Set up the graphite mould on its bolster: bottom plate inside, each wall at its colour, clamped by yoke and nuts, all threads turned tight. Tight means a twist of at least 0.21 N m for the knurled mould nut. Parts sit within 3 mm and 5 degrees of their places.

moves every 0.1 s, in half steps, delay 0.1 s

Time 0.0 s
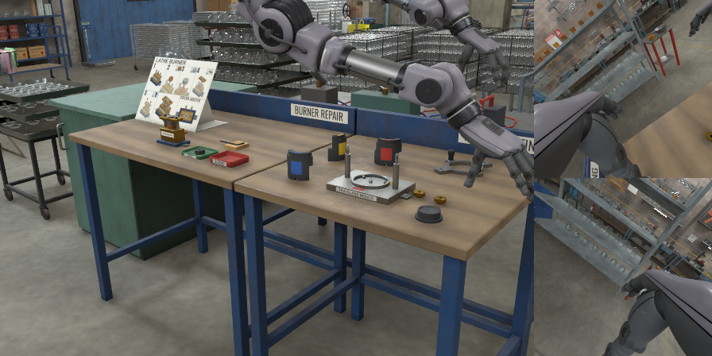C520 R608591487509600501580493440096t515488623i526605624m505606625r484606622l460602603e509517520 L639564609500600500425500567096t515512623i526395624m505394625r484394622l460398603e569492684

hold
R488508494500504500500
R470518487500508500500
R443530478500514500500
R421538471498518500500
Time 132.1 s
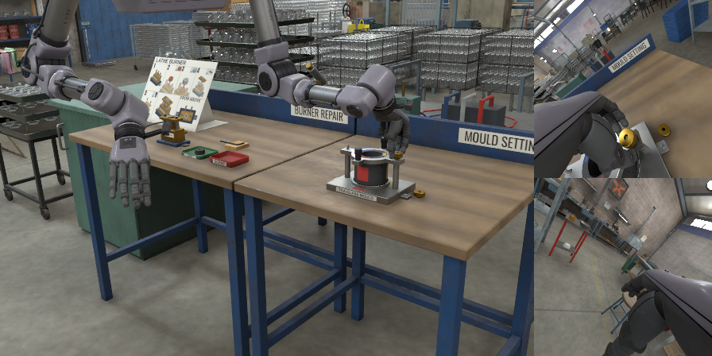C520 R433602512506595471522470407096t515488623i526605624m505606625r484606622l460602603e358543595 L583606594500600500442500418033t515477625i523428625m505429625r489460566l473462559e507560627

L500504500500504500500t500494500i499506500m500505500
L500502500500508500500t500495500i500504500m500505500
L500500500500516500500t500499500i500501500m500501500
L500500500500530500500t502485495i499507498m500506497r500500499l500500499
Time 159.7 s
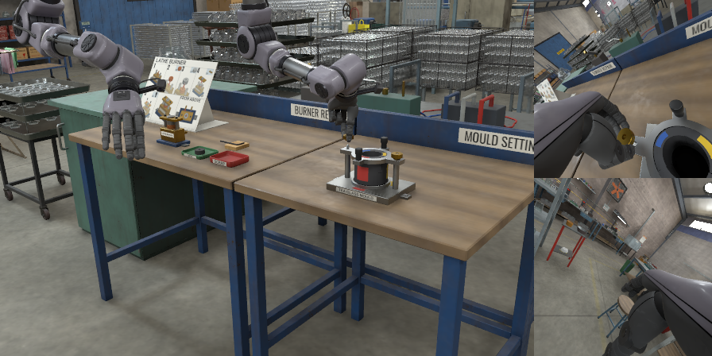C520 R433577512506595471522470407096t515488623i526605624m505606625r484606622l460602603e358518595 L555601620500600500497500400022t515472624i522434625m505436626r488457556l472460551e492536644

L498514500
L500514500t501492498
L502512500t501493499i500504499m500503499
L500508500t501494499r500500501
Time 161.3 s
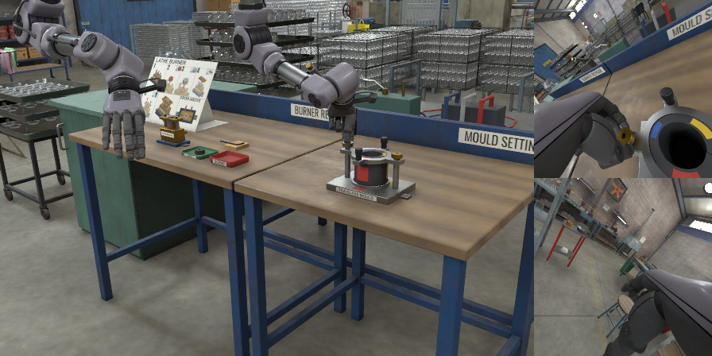C520 R433577512506596471522470407096t515488623i526605624m505606625r484606622l460602603e358518595 L555606620500600500465500406020t514470624i522434625m505436625r488457557l472460552e484535648

L500502500500610500500t504475491i499514496m500512496
L500502500500612500500t503477492i499513496m500511496
L500502498498612498500t503478492m500510496
L500502498498612500500t503479493i499512496
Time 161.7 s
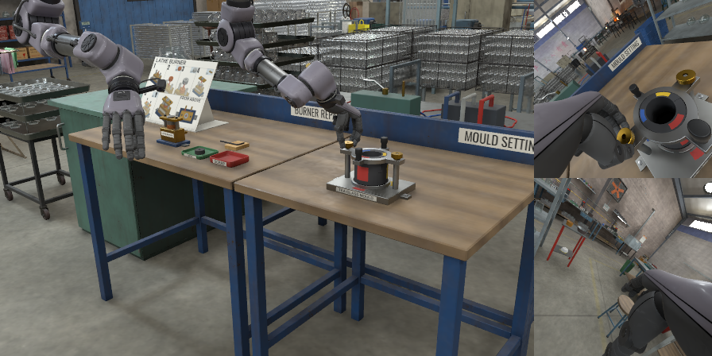C520 R433577512506596471522470407096t515488623i526605624m505606625r484606622l460602603e358518595 L555607620499600501410500457020t514471624i522434625m505436625r488457556l472460551e475530663

L500502498498612500500t503480494i499511497m500509497l500499500
L498502498498610500500
L498502498498606500500t504478493i499512497
L498502498498596500500
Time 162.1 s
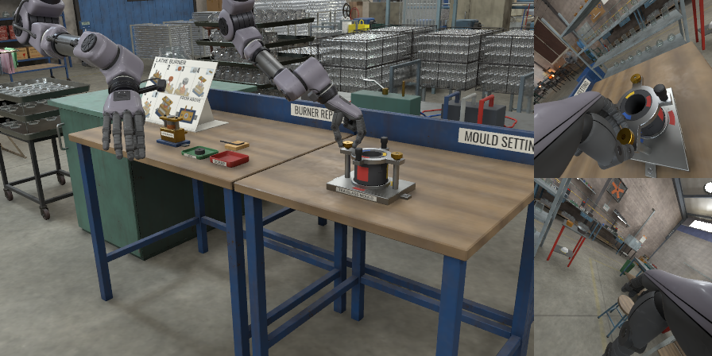C520 R433577512506596471522471407096t515488623i526605624m505606625r484606622l460602603e358518595 L555607620500600501406500533021t514471624i522434625m505436625r488457556l472459551e480523680

L498502498498592500500
L500502498498588500500
L500502498500588502500t503480494i499510497
L498502498500590502500
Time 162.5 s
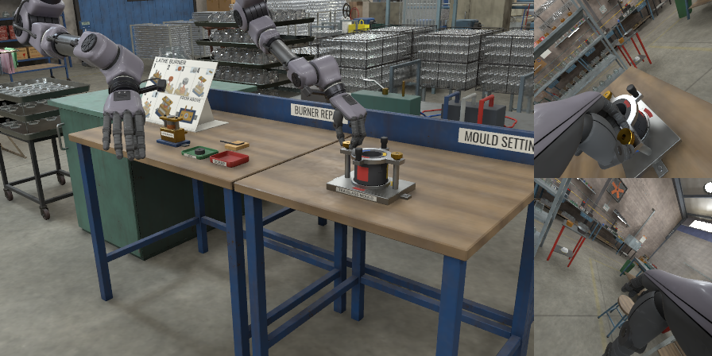C520 R433577512506596471522470407096t515488623i526605624m505606625r484606622l460602603e358518595 L555607620501600501444500583021t515471624i522435625m505437625r488457556l472459551e494517690

L498502498500594502500t503481494m500507497
L498502498500598502500
L498502498500606502500
L498502498498610502500t502479493
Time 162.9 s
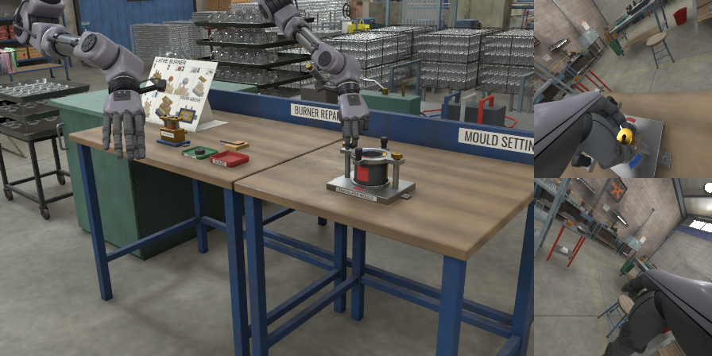C520 R433577512506596471522470407096t515488623i526605624m505606625r484606622l460602603e358518595 L555607620501600501507499600021t515472624i522435625m505437625r488457556l472459551e514512690

L498502500498612504500t502477493i499511497m500508498
L498502498500612504500t502476492m500508497
L498502498500612502500
L498502498500612502500t503477493
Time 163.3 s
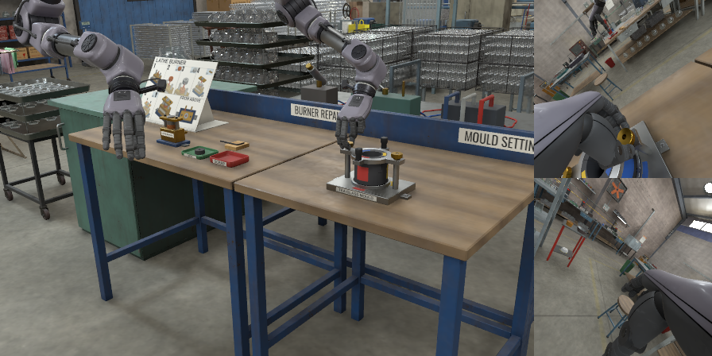C520 R433577512506595471522470407096t515488623i526605624m505606625r484606622l460602603e358518595 L555607620501600500575500566021t515472624i522435625m505437625r488457556l472459551e522520676

L498502500502612502500
L498502498502612500500t502479493
L498502500502610500500
L498500500502592500500t502480494i499511497m500507498
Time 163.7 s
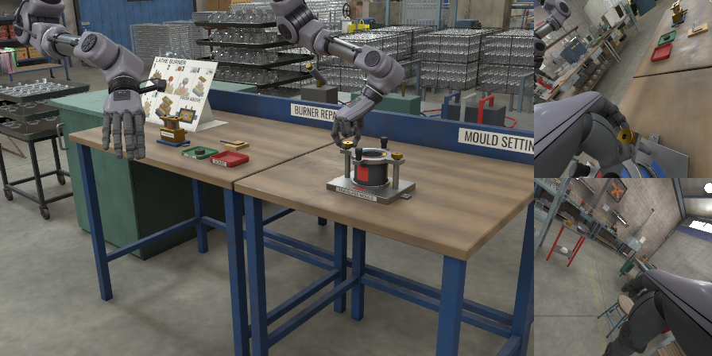C520 R433577512506595471522470407096t515488623i526605624m505606625r484606622l460602603e358518595 L555607620501600499600499494021t515471624i522434625m505437625r488457556l472459551e519529656

L498500498502550502500
L498500500502516500500t502481494i499510497
Lt501481494m500506497
Lt501482495
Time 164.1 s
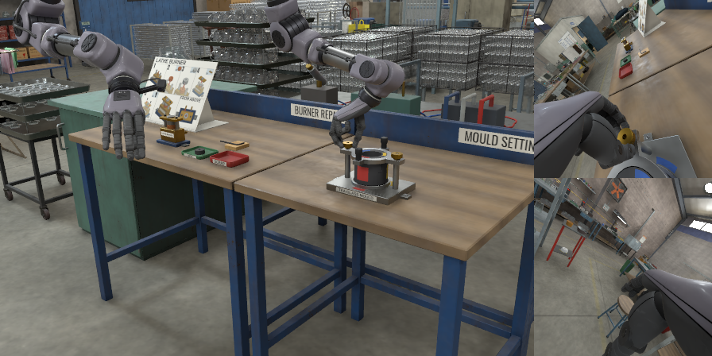C520 R433577512506595471522470407096t515488623i526605624m505606625r484606622l460602603e358518595 L555607620500600500593500463021t516472624i522434625m505437626r488457556l472459551e516531651

L498498500t500490498i500505499m500503499
L498494500500498500500t500499500i500501500m500501500
L500490500500492500500t501500500i500499500m500499500
L500492500500482500500i500499500m500499500
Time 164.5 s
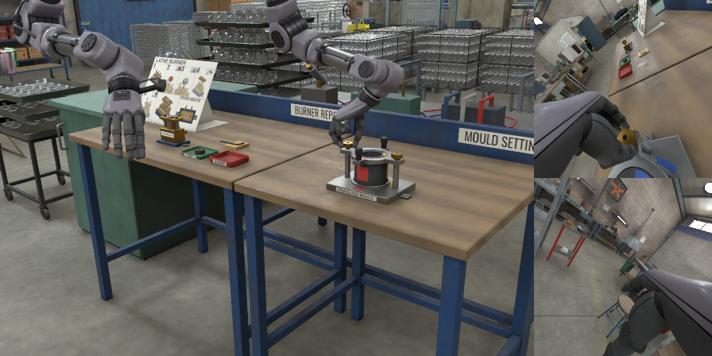C520 R433577512506595471522470407096t515488623i526605624m505606625r484606622l460602603e358518595 L554606620500600500593500464023t515474625i522434625m505437626r488457556l472459551e516531652

L502496500500460500500t500500499i500498500m500498500
L500500502500426500500m500498500
L500500502500400500500t500504499i500496500m500495500
L500498504500392500500t500507500i501493500m500491500r500502504l500502503
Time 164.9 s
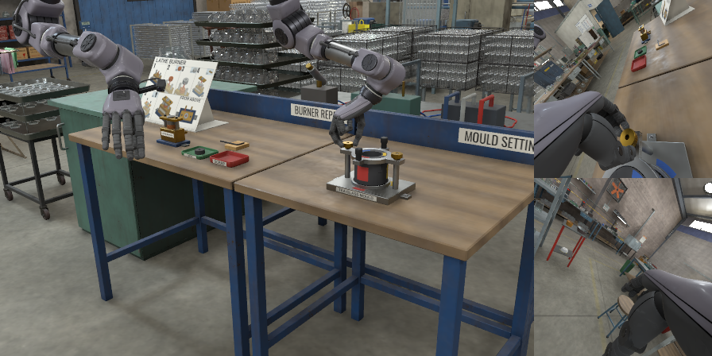C520 R433577512506596471522470407096t515488623i526605624m505606625r484606622l460602603e358518595 L555605619501600500600499501027t515475624i522432626m505435626r488457556l472459551e521526663

L500498502498388502500i500495500m500493500r500503506l501503505
L500500500498386500500t500502500i500498500r500502508l501502506
L500500500498390500500l500501505
L498500500498390500500r500500504
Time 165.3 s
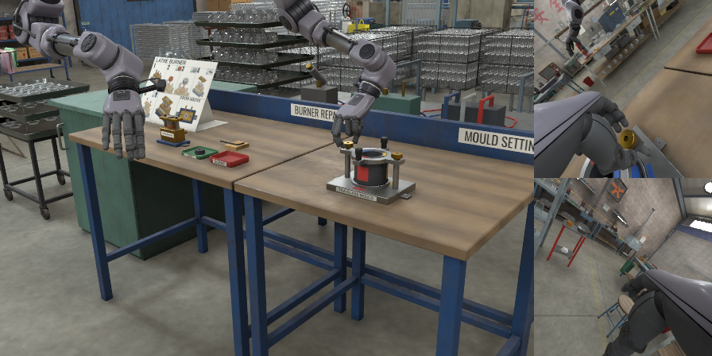C520 R433577512506596471522470407096t515488623i526605624m505606625r484606622l460602603e358518595 L555605620500600502570499571038t515480624i523427626m505427626r489460563l473462556e521516682

L500500502498390498500l500500502
L500500502498392498500
L498500500498396498500r500500501
L500500498498402498500
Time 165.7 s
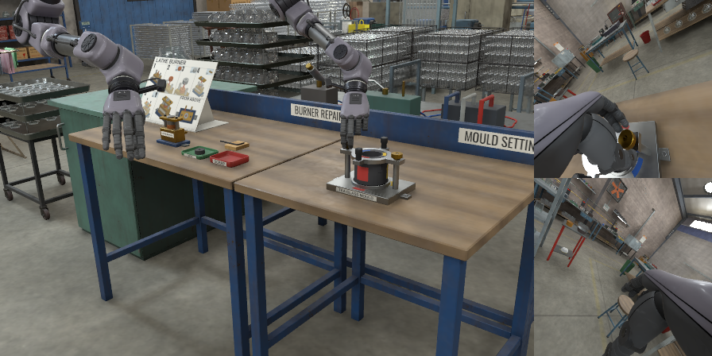C520 R433577512506596471522470407096t515488623i526605624m505606625r484606622l460602603e358518595 L555605620499600501501499600038t515480624i523427626m505427626r489460566l473462559e509512692

L498498498498408496500
L500498498498410496500
L498500498500410496500
L500502498500410498500
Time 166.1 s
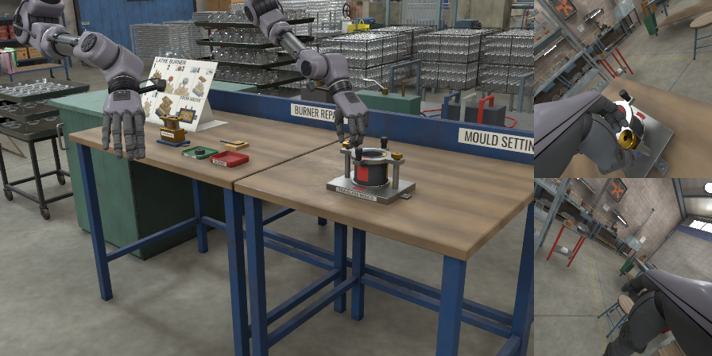C520 R433577512506596471522470407096t515488623i526605624m505606625r484606622l460602603e358518595 L555605620499600500439499580038t515480624i523427626m505427626r489460566l473462559e489518688

L500500498500404498500
L500500498502398498500
L500500498502396498500
L502500498502392498500
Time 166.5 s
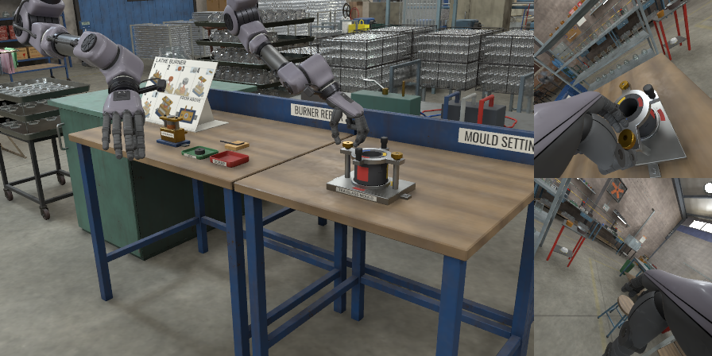C520 R433577512506595471522470407096t515488623i526605624m505606625r484606622l460602603e358518595 L554605620499600500403499523038t515480624i523427626m505427626r489460566l473462559e477525676

L502500500502390498500
L500500498502388498500
L500500498502390498500
L500498498502390500500
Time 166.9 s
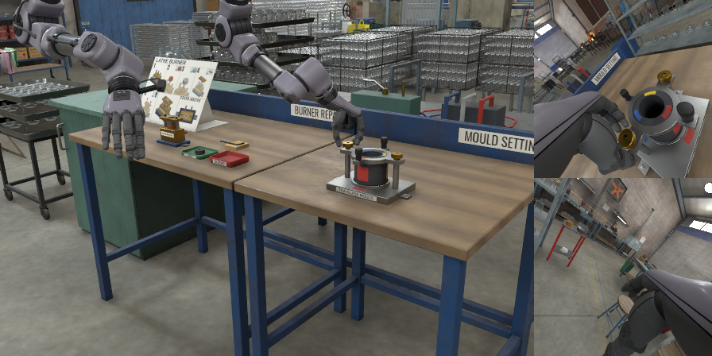C520 R433577512506595471522470407096t515488623i526605624m505606625r484606622l460602603e358518595 L554605620500600499414499448038t515480624i523427626m505427626r489460566l473462559e477532658

L500498500502388500500
L500498498504402502500
L502498500504442502500
hold
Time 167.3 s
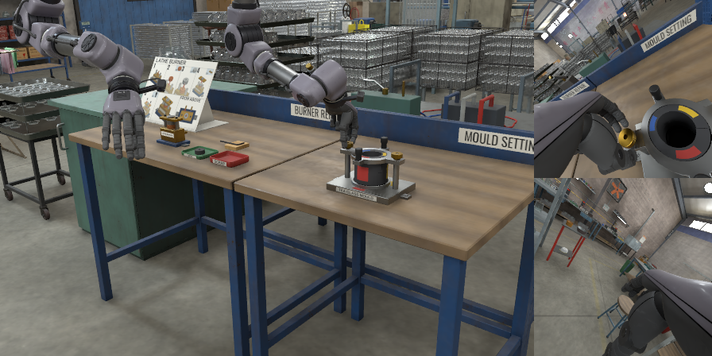C520 R433577512506595471522470407096t515488623i526605624m505606625r484606622l460602603e358518595 L555605619500600499469500405038t515480624i523427626m505427626r489460566l473462559e486536646

L498500502
hold
L500500498500500500500t500498501i500503500m500503500
L500504500t500495501i499506500m500506500
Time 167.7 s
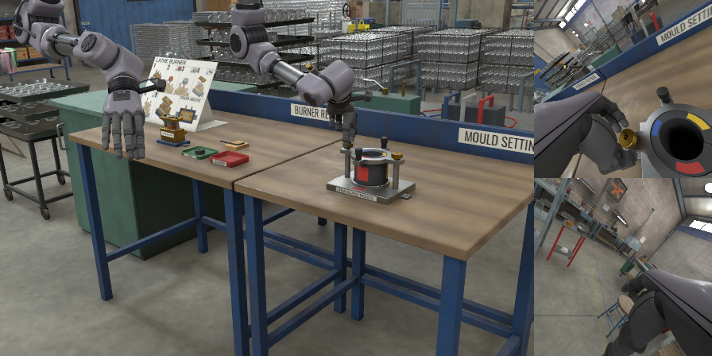C520 R433577512506595471522470407096t515488623i526605624m505606625r484606622l460602603e358518595 L555605620500600500472500404038t515480624i523427626m505427626r489460566l473462559e487536645

L500506500500502500500t500492500
L500504500500504500500i499506500m500506500
L500502500500510500500t499494500i500501500m500505500
L500500500500518500500t500493498i500505499m500504498r500500499
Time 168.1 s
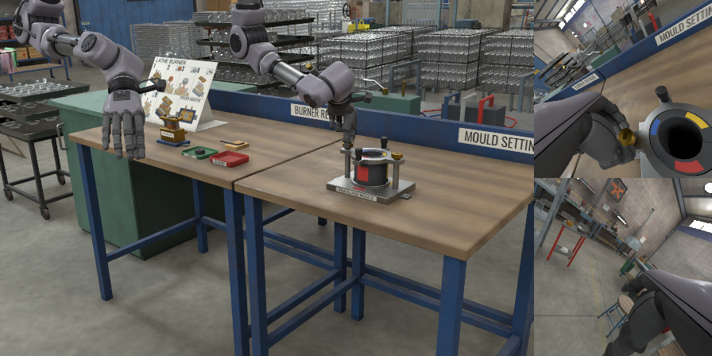C520 R433577512506596471522470407096t515488623i526605624m505606625r484606622l460602603e358518595 L555606620500600500470500404025t515473625i522433626m505434626r489460566l473462559e486536646

L500500500500534500500t502476492i499513496m500510495r500500497l500500498
L500500500500566500500t504467486i499518494m500515493
L500500500500594500500t502476491i499514495m500510495r500500497l500500497
L500500500500608500500t503475490i499516495m500512495r500500497
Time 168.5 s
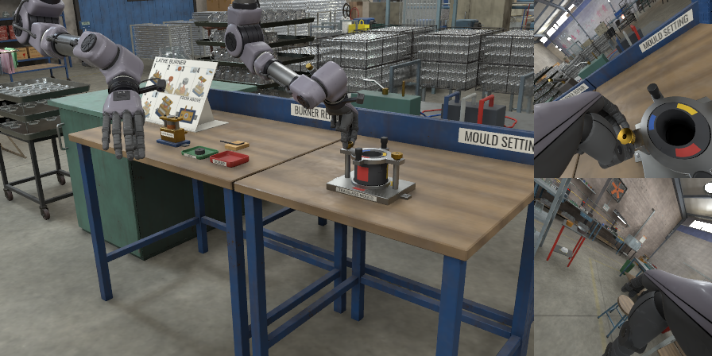C520 R433577512506596471522470407096t515488623i526605624m505606625r484606622l460602603e358518595 L555606620499600500440500420020t515470624i522433625m505436625r489460563l473462557e479534653

L502500500498610500500t504473489i499517494m500513494l500500498
L502498500498608500500t504470488i498518494m500514494r500500497l500500498
L500498500498610498500t505469487i498519494m500515494r500500497l500500498
L500500498498608498500i499518494m500514494l500499498
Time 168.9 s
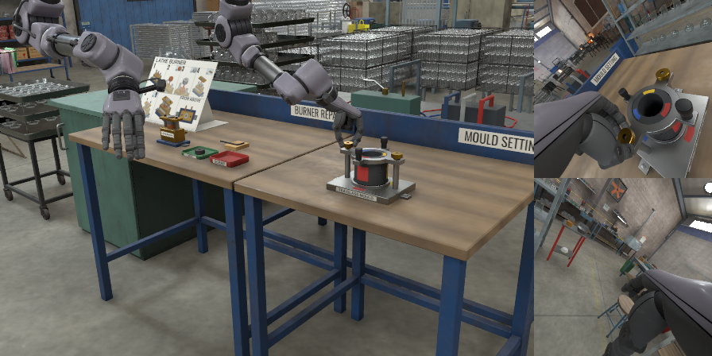C520 R433577512506596471522471407096t515488623i526605624m505606625r484606622l460602603e358518595 L555606620499600501401500485020t515470624i522434625m505436624r489460560l473462555e475527670

L500498498498610500500t505471489i499517495m500513495r500499497l500499498
L500498498498602502500t504473490m500512495l500499498
L500498498498592500500t504475490i499516495l500499498
L500498498498590500500t504477492i499514496m500510496r500499499
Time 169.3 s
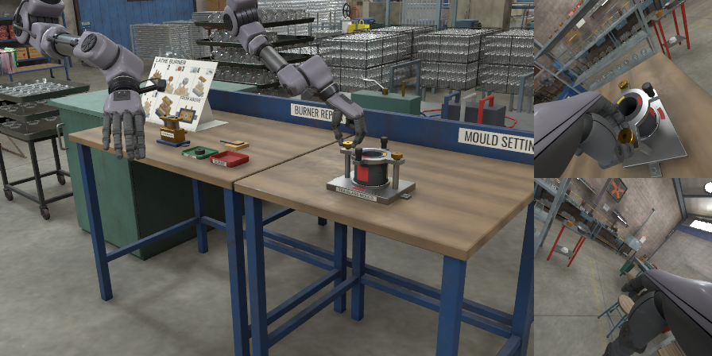C520 R433577512506596471522470407096t515488623i526605624m505606625r484606622l460602603e358518595 L555606620500600501418499557020t515470624i522434625m505436625r488459557l473461552e485520685

L500500498500588500500t504479493i499513496m500509497r500498499l500499499
L500500498500588502500t504480493
L500500496500592502500i499512496m500508497
L498500496500596502500t502480494i499512497
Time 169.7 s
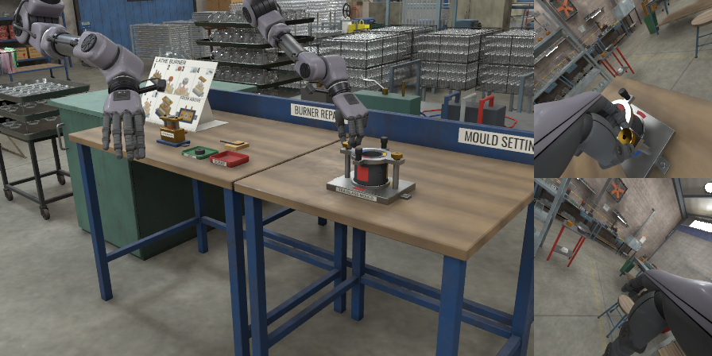C520 R433577512506596471522470407096t515488623i526605624m505606625r484606622l460602603e358518595 L555606620501600501467500594021t516471624i522434625m505437625r488457556l472460551e503514692

L498500498500602502500t502478493
L498498498500606504500t502476492i499513496m500508497
L498498498500608504500
L498500498500610502500t503478492i499512496
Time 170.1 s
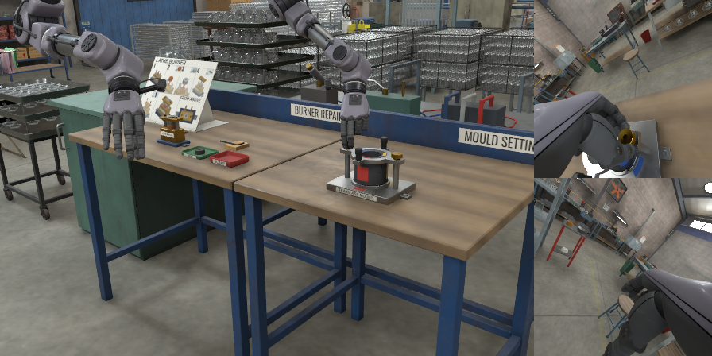C520 R433577512506595471522470407096t515488623i526605624m505606625r484606622l460602603e358518595 L555606620501600500537499593021t515471624i522435625m505437625r488457556l472460551e519514686

L498500498500612502500
L498500498502612502500t503479493m500507497
L498500498504610502500
L496500500504610502500
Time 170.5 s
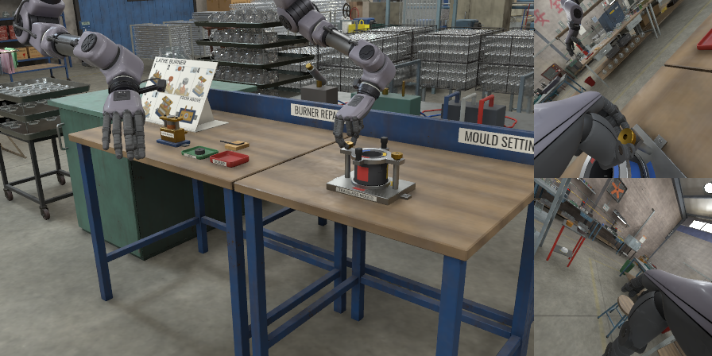C520 R433577512506595471522470407096t515488623i526605624m505606625r484606622l460602603e358518595 L555606620501600499592499540021t516471624i522434625m505437625r488457556l472460551e522523669

L498498500504610502500
L498498500504604502500t501478492
L498498500504568500500
L498498500504528500500
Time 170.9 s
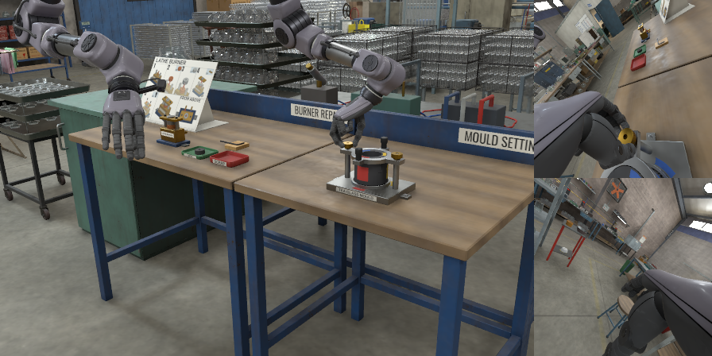C520 R433577512505595471522470407096t515488623i526605624m505606625r484606622l460602603e358518595 L555606619500600498595500468020t516471624i522434625m505437625r488457556l472460551e517531652

L498498500504506500500
Lt502477492i499514496m500508497
hold
Lt501482494i499510497m500506497
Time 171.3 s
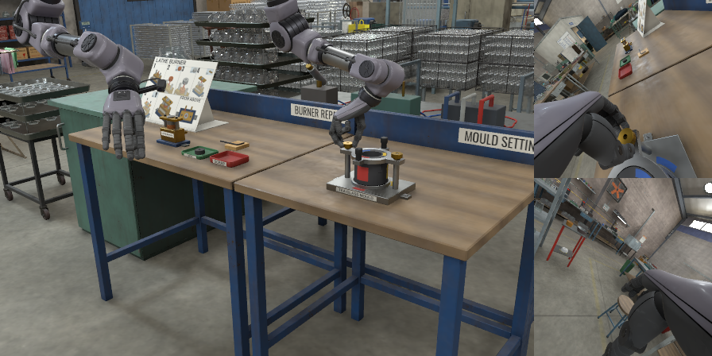C520 R433577512506595471522470407096t515488623i526605624m505606625r484606622l460602603e358518595 L555606620500600500593500463020t516471624i522434625m505437625r488457556l472460551e516531651

L498496500500498500500t500494498i500503499m500502499
L498494500500494500500t500501500i500499500m500499500
L498494500500486500500
L500496500500472500500i500499500m500499500
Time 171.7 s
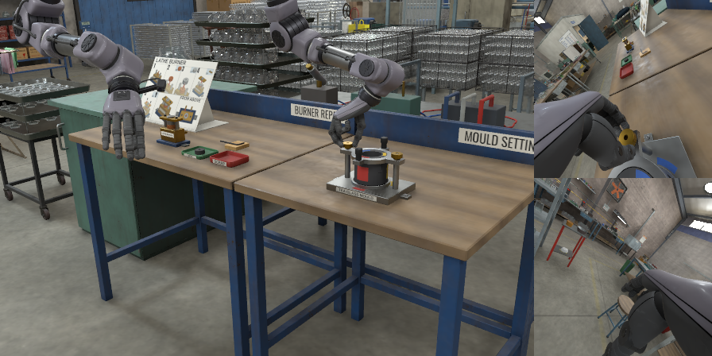C520 R433577512506595471522470407096t515488623i526605624m505606625r484606622l460602603e358518595 L555606619500600500595500467024t516474624i522433625m505436625r488457556l472460551e517531652

L500500502500440500500t500499500i500499500m500498500
L500500502500410500500t500502500i500497500m500496500
L500500504500392500500t500506500i501494500m500492500r500501503l500501502
L498500504498390500500t501506499r500501505l501502505
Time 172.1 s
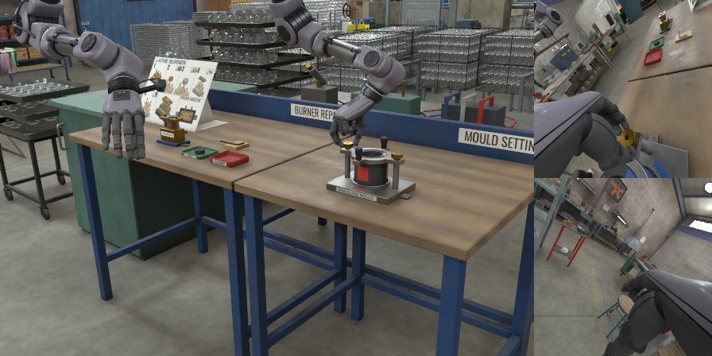C520 R433577512506596471522470407096t515488623i526605624m505606625r484606622l460602603e358518595 L555606619501600501598499522030t515476624i523430625m505432625r488457556l472460551e522525665

L498500502498388500500t500504500i500497500r500501505l501502506
L500498500498388500500t500501500r500501506l500501505
L500500500498388500500r500501505l500500504
L500500500498390500500r500501504l500500502
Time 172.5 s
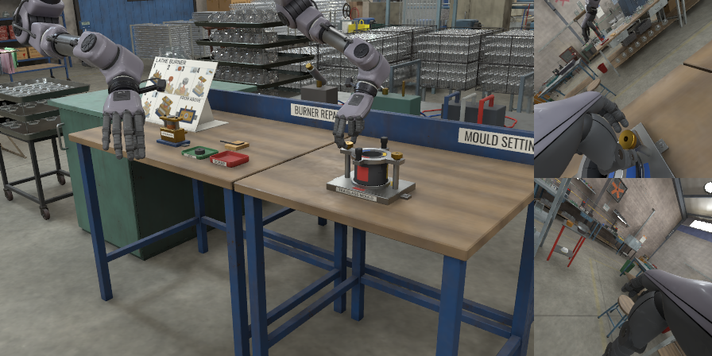C520 R433577512506596471522470407096t515488623i526605624m505606625r484606622l460602603e358518595 L555606620500600501553499585037t515480624i523427625m505428625r489459563l473462558e520515685

L500500502498392500500
L500500500498394498500r500501501
L498500500498400496500
L498500498498406496500
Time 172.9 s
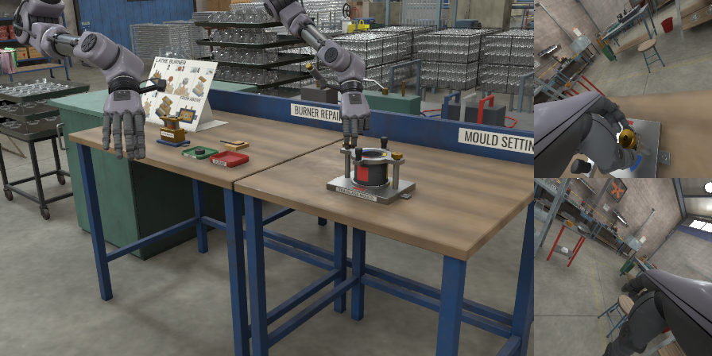C520 R433577512506596471522470407096t515488623i526605624m505606625r484606622l460602603e358518595 L555606620499600501481499598037t515480624i523427625m505428625r489460566l473462559e506513692

L500498498498408498500
L500500498500410498500l500500501
L498500500500410498500
L498500498500408496500
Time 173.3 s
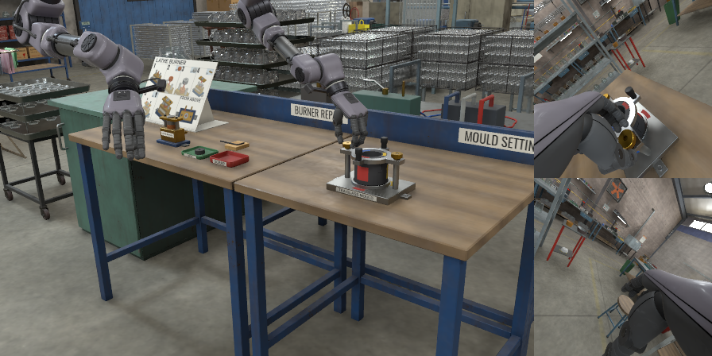C520 R433577512506595471522470407096t515488623i526605624m505606625r484606622l460602603e358518595 L555605620498600500427499568037t515480624i523427625m505428625r489460566l473462560e487519687

L500502498502402496500
L500502498502398498500
L502500498502390498500
L502500500502390498500
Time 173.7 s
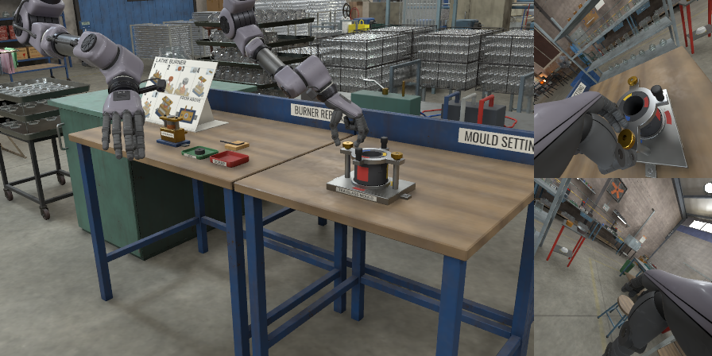C520 R433577512506595471522470407096t515488623i526605624m505606625r484606622l460602603e358518595 L555606620499600500400499502037t515480624i523427625m505428625r489460566l473462560e476526673

L500498498502390498500
L500498500502388500500
L500500498502388500500
L500500498502388500500
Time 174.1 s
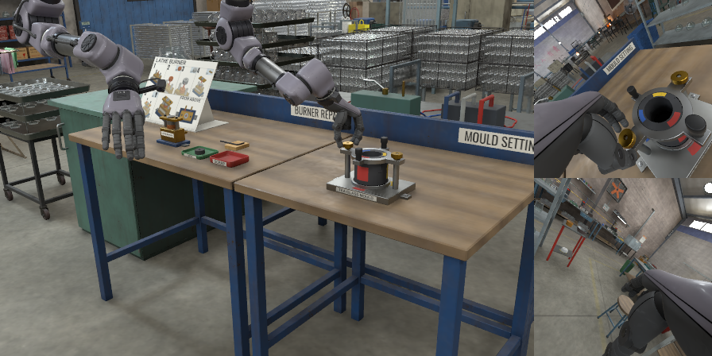C520 R433577512506595471522470407096t515488623i526605624m505606625r484606622l460602603e358518595 L555606620500600499427499431037t515480624i523427625m505428625r489460566l473462560e478533655

L500500498502392500500
L500498500504424502500
L500498500504466502500
L498500502
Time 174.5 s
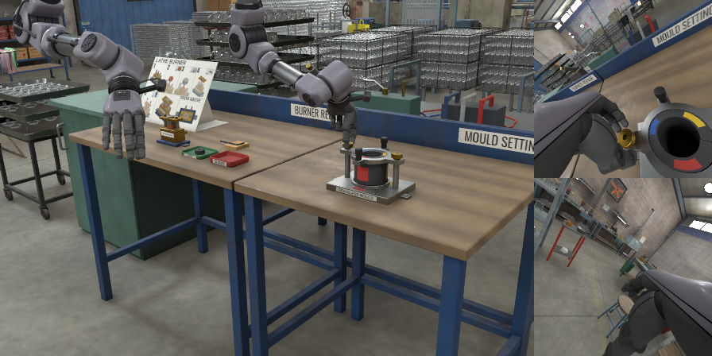C520 R433577512506595471522470407096t515488623i526605624m505606625r484606622l460602603e358518595 L555605619500600500472500404037t515480624i523427625m505428625r489460566l473462560e487536645

hold
Lt500499500i500501500
L500502500t500496500i500505500m500504500
L500504500t500492500i499505500m500507500
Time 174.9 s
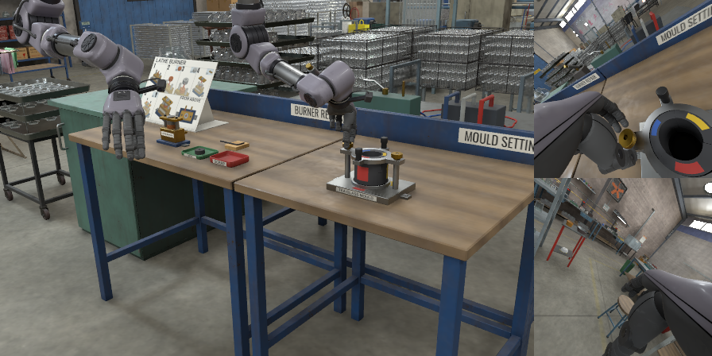C520 R433577512506595471522470407096t515488623i526605624m505606625r484606622l460602603e358518595 L555606620500600500473500404035t515478624i523428626m505428625r489460566l473462560e487536645

L500504500500504500500t500496500i499505500m500504500
L500502500500506500500t500496500i499506500m500504500
L500502502500514500500t500497500m500504500
L500500500500526500500i500501499
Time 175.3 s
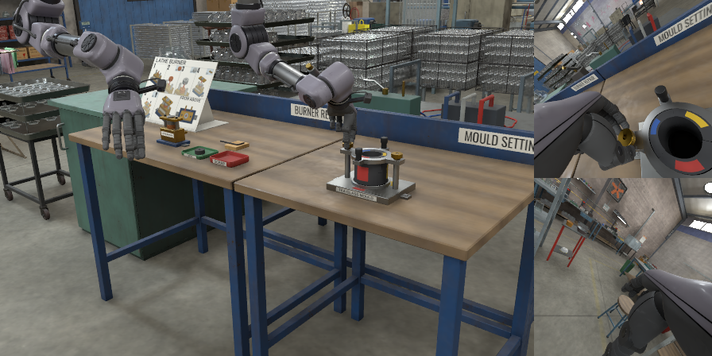C520 R433577512506595471522470407096t515488623i526605624m505606625r484606622l460602603e358518595 L555606620500600500468500405024t515473624i522434626m505434625r489460566l473462560e486536646

L500500498500554500500t500496499i500504499m500501500
L500502498500584500500t501479493i499512496m500508496r500499498l500500498
L500500500498604500500t503469487i498519494m500514493r500500497
L500500500498610500500t504467486i498520493m500515493l500500497
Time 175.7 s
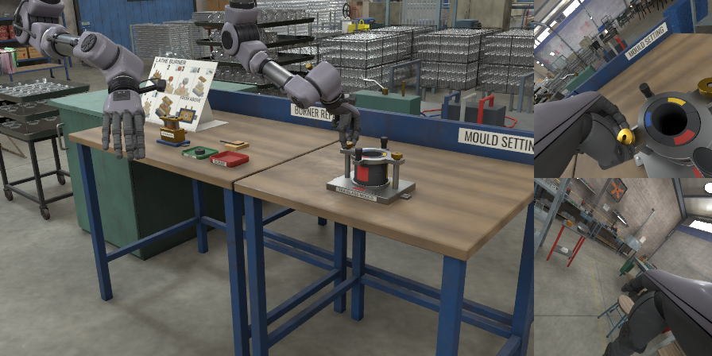C520 R433577512506596471522470407096t515488623i526605624m505606625r484606622l460602603e358518595 L555606620499600501425500434021t515471624i522434625m505436624r489460564l473462558e478533655

L500500500498612498500t505465484i498522492m500516492r500500497
L500498500498608498500r500500497l500500498
L500498500498610500500t505467485i498521492m500515493l500500498
L502500500498608500500t504470487i498519493m500514494r500500497l500500498
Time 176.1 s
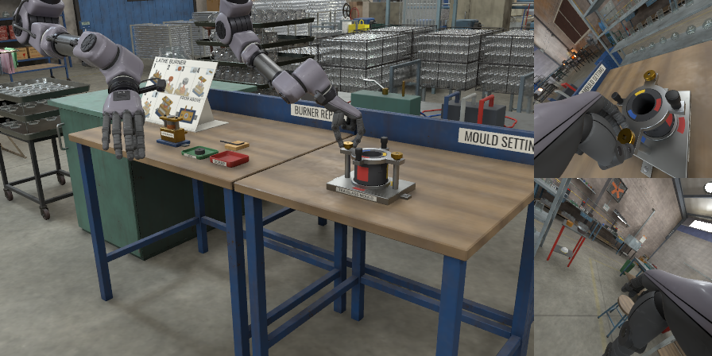C520 R433577512506596471522470407096t515488623i526605624m505606625r484606622l460602603e358518595 L555606620500600501400500507020t515470624i522434625m505436624r489460561l473462556e476526673

L502498500498604500500t504473489i499518494m500512495l500500498
L500498498498594500500t504475491i499516495m500511496r500499497l500499498
L502498498500592500500t504476491m500510496l500499498
L502498498500590500500t504477492i499515496l500499498
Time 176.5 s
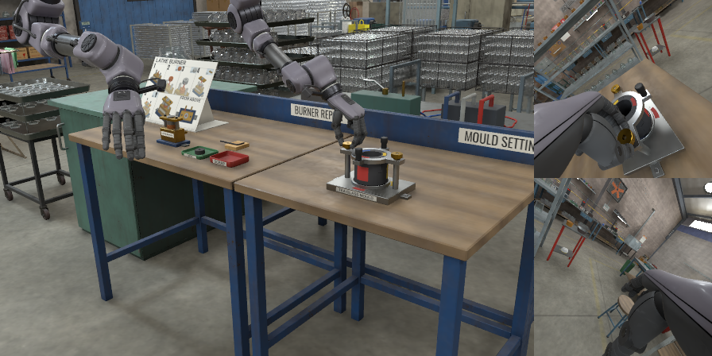C520 R433577512506596471522470407096t515488623i526605624m505606625r484606622l460602603e358518595 L555606620500600501428500569020t515471624i522434625m505436624r488459557l473461553e487519686

L500500498500590500500t503478492m500509496r500499499l500499498
L500500500500590502500i499514496
L500500498500594502500t503479493i499513496m500508497r500499499l500499499
L500500498500598502500m500507497r500499499
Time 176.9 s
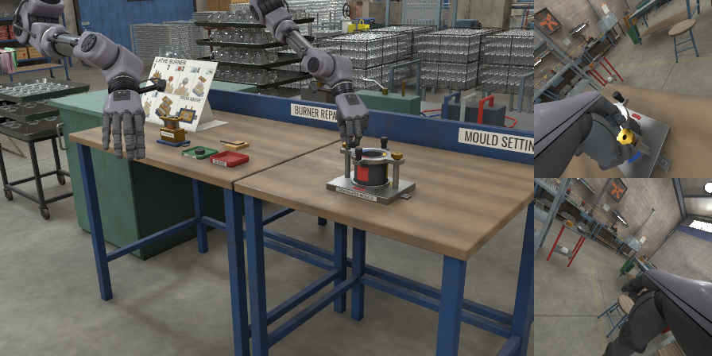C520 R433577512506596471522470407096t515488623i526605624m505606625r484606622l460602603e358518595 L555606620501600501484500599021t515471624i522435626m505436624r488458556l472460551e506513692

L500498498500606502500
L500498498500612504500t502479493
L500498498500614504500
L500498498502612502500
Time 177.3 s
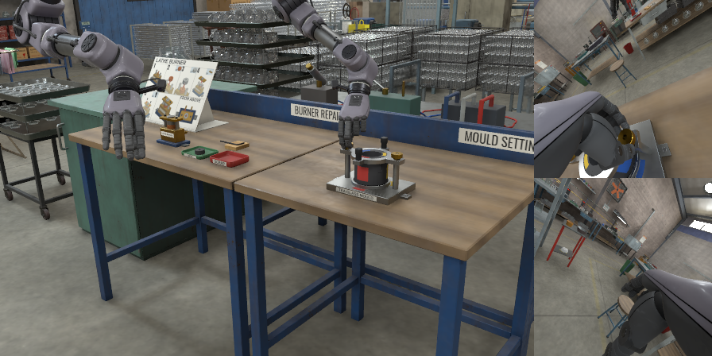C520 R433577512506595471522470407096t515488623i526605624m505606625r484606622l460602603e358518595 L555606620501600500556500583021t516471624i522435626m505437624r488457556l472460551e520515684

L498500498502612502500t502478493
L498500498502610502500
L500498500502610502500
L500498500504612500500
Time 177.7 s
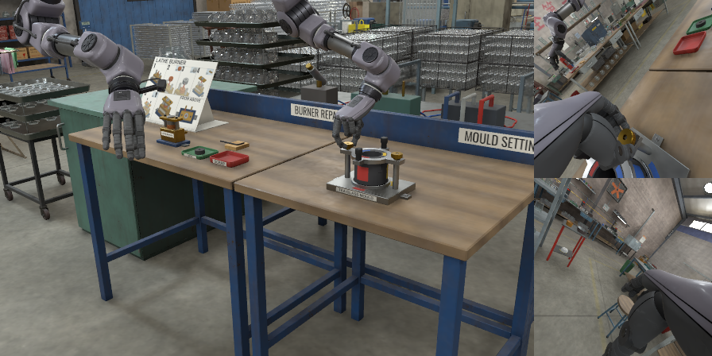C520 R433577512506595471522470407096t515488623i526605624m505606625r484606622l460602603e358518595 L555606620501600498598500519021t516471624i522435626m505437624r488457556l472460551e522525666

L500498498504610500500
L498498498504582502500
L498498498504542502500
hold
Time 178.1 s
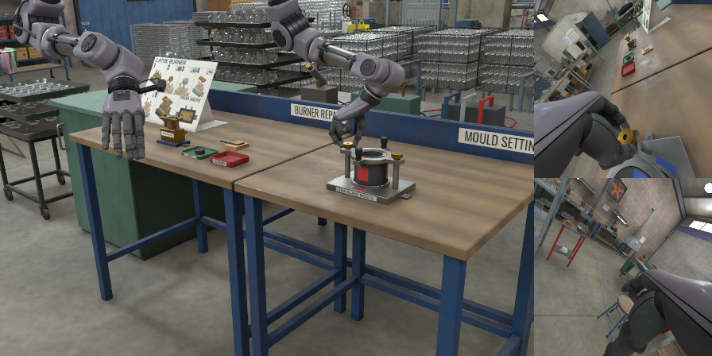C520 R433577512506595471522470407096t515488623i526605624m505606625r484606622l460602603e358518595 L555606620499600499593500463021t516471624i522434626m505437624r488457556l472460551e517531651

hold
Lt501479493
L498496500502498500500t501490497i499506498m500503499
L498494500502494500500t501500500i500499500m500499500
